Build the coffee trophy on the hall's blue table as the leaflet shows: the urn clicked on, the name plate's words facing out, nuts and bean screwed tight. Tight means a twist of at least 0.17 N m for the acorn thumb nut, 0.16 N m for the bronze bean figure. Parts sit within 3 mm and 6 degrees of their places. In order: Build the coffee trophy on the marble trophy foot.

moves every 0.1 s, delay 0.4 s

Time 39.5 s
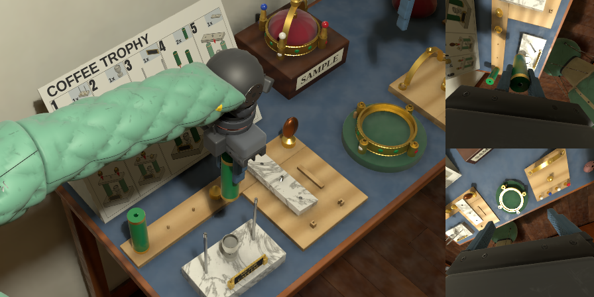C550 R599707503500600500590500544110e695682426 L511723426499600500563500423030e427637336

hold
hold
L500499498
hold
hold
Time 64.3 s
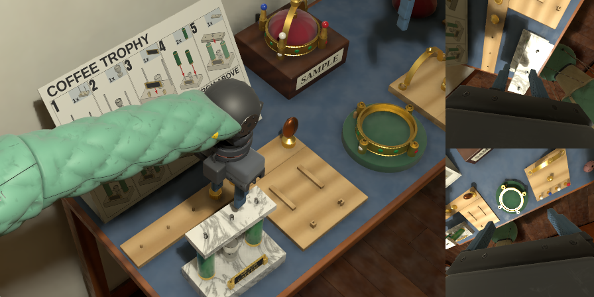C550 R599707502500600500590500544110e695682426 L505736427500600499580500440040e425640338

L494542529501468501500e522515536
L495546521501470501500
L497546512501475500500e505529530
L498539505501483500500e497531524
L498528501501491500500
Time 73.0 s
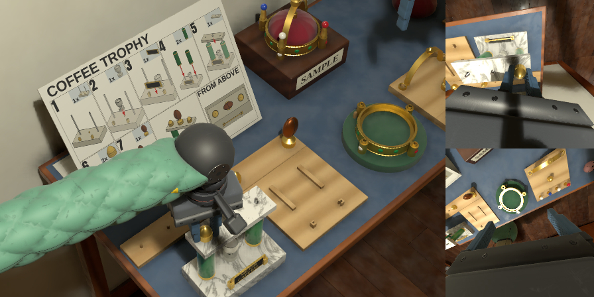C550 R599707503500600500590500544110e695682426 L496742407499600500403499475022e395681332

hold
hold
L499499499500500500500
hold
hold
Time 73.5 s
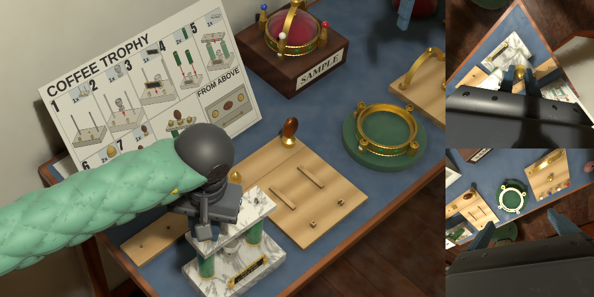C550 R599707503500600500590500544110e695682426 L496742407500600500402500522022e393686334

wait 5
L499499499500500500514
hold
hold
hold
L501498498500497500500
L501499498500483500500
L501500498500467500500e503494502
L500500498500454500500
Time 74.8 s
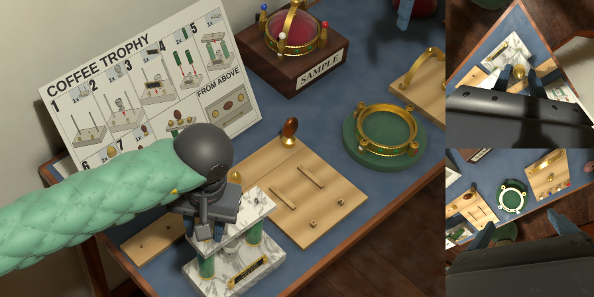C550 R599707503500600500590500544110e695682426 L496743407500600500402500522036e393686333

L499498498500446500500e504487499
L499498499501442500500
L500498499501443500500e505485499
L500499498500443500500e506484499
L500498499500441500500
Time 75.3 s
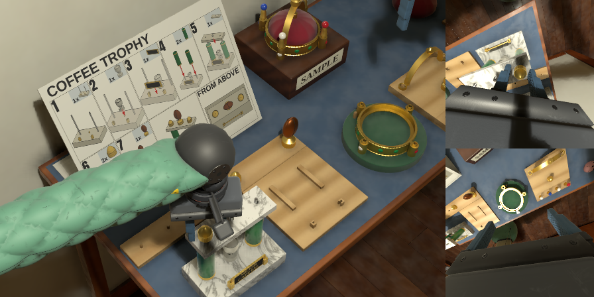C550 R599707503500600500590500544110e695682426 L496743406499600500404499471036e395681333

L499498499501442500500e507484499
L499498499501443500500
L500498498501442500500e508481498
L500499498500441499500
L500498498500442500500e509481499
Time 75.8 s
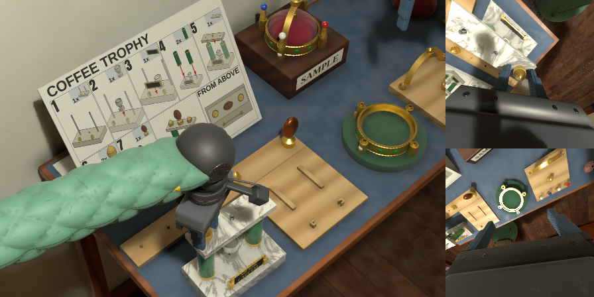C550 R599707503500600500590500544110e695682426 L497743407499600499476499403036e397672330

L499499499500443500500
L500498499501441500500e513478499
L499499499501442500500
L499498499500442500500e514477498
L500498498500442500500
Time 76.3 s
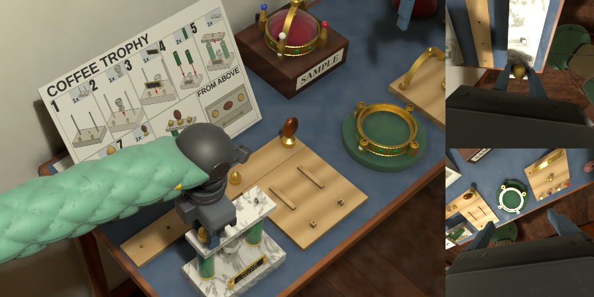C550 R599707503500600500590500544110e695681426 L496742406500600499571500429036e401662327

L500498499500443500500
L500498498500441500500e518476499
L499498499500443500500
L500498498500443501500
L499499499500450500500e521477501
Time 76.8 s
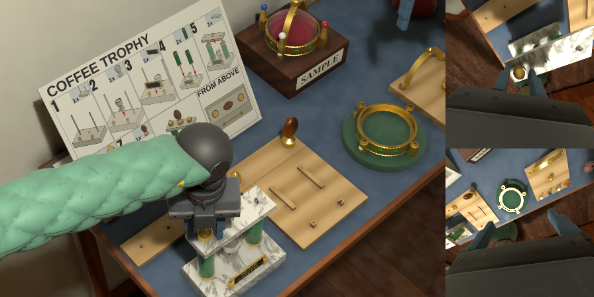C550 R599707503500600500590500544110e695682426 L496742406500600500597500526036e408649324

L500499499501461500500
L499498499501477500500
hold
hold
L499499499500500500464
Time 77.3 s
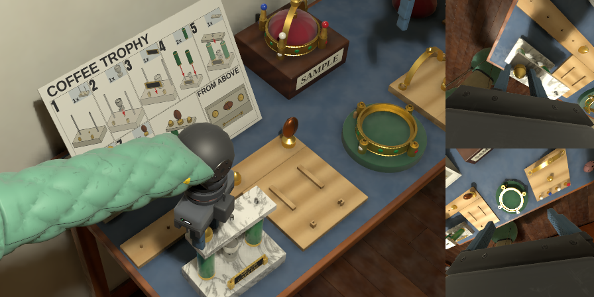C550 R599707503500600500590500544110e695682426 L496742406500600499541500591036e416638322

hold
hold
hold
hold
hold
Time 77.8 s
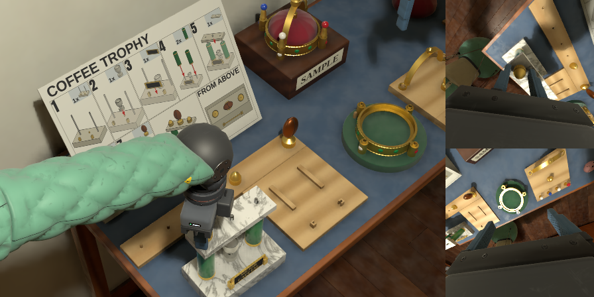C550 R599707503500600500590500544110e695682426 L496742407500600500522500598036e419634320

L500498498500504500500
L500499498500518500500
L500499498500533500500
L500499498500546500500
L501499498500555500500e481530513
L501499498500559500500
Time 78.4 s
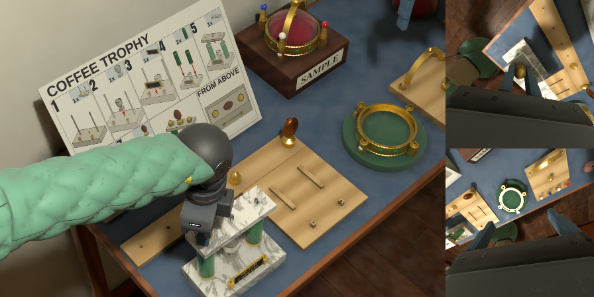C550 R599707503500600500590500544110e695682426 L496742407500600500523500597022e418635321

L501499498500559500500
L500499498499558500500e485530513
L500499498499558500500
L500499498499559500500e488527512
L500499498500559500500
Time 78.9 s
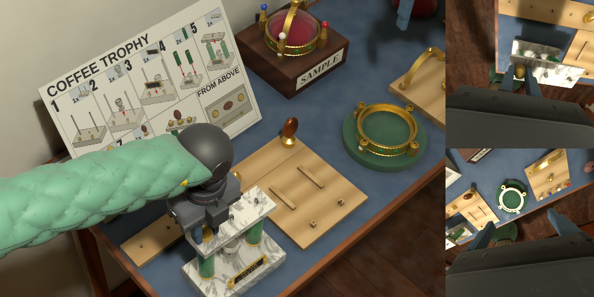C550 R599707503500600500590500544110e695682426 L496742407500600500591500541022e407650324

L500499498500558500500e491526511
L500499498499557500500
L500499498499559500500e493524511
L500499498499559500500
L500499498499558500500e493523510
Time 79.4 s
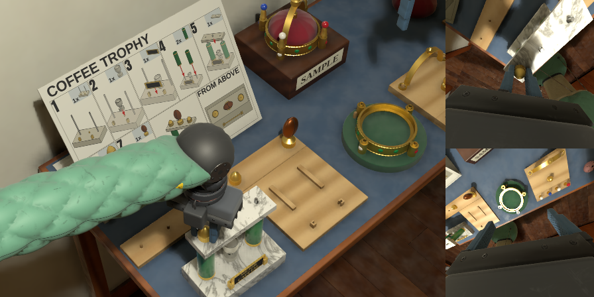C550 R599707503500600500590500544110e695682426 L496742407500600500582500443022e401662327

L500499499499559500500
L500499499499558500500e495521509
L500499499499558500500
L500499499499557500500e496520509
L500499499499559500500
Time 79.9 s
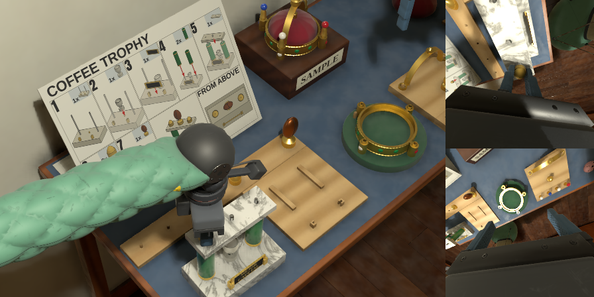C550 R599707503500600500590500544110e695682426 L496742406499600500502500400022e398671329

L500499499499558500500e497520509
L500499499499556500500
L500499499500549500500e498517507
L500499499500539500500
L500499499500524500500
